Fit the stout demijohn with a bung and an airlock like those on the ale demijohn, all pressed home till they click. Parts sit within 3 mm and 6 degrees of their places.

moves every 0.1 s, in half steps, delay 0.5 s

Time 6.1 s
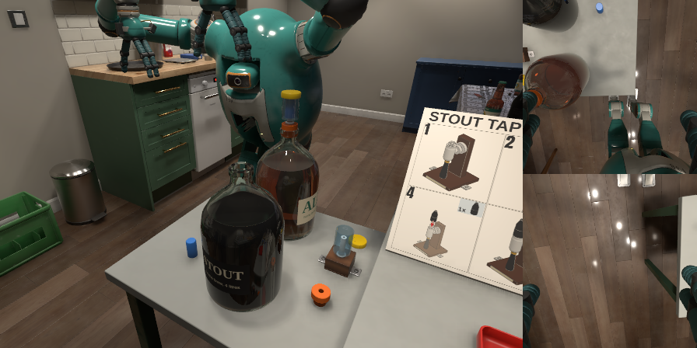C527 R403537500500600500581500441126t500425646i512574647m488574647e365505558 L475520441501600500419501558126t500575645i512426647m488426647e539494422

hold
hold
hold
hold
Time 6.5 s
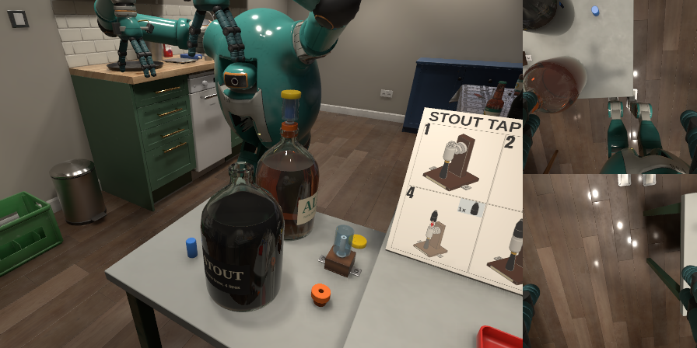C527 R400537501500600500580500440126t500425646i512574647m488574647e364505560 L471520441501600500420501560126t500575645i512426647m488426647e535494421

hold
hold
hold
hold
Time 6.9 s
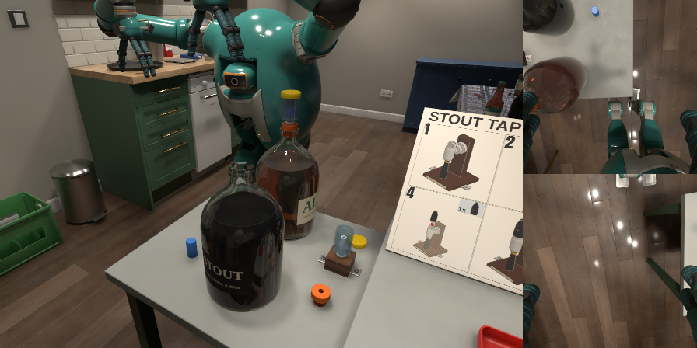C527 R400536501500600500580500440126t500425646i512574647m488574647e364505560 L471520441501600500420501560126t500575645i512426647m488426647e535494421

hold
hold
hold
hold
